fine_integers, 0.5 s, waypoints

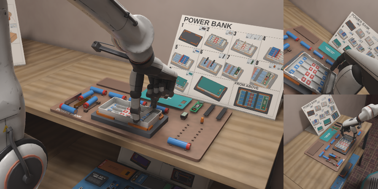R 542 -96 65, -1 0 -100, 99 -17 -1, 57, tips 21 11 177, 21 116 178, 9 63 94, -14 59 84, -31 58 76. Camera -298 -366 527, 86 29 -43, 34 -94 4
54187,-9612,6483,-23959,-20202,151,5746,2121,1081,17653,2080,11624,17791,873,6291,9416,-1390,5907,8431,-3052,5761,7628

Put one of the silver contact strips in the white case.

54122,-9634,6350,-24030,-20267,72,6223,2108,668,17648,2115,11793,17790,873,6248,9444,-1412,5858,8465,-2997,5730,7676
